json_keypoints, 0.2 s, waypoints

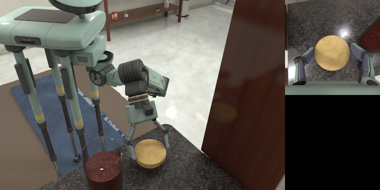R 566 -570 1127, 32 -54 -78, -86 -51 0, 98. Camera 623 -1044 1695, -13 79 -60, 99 17 1
{"arm": {"points": [527.9, -505.1, 1220.4, 617.2, -539.1, 1126.7, 515.6, -600.0, 1126.9]}}

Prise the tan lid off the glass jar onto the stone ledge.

{"arm": {"points": [528.5, -506.1, 1197.3, 611.3, -542.7, 1102.7, 521.3, -596.6, 1102.9]}}
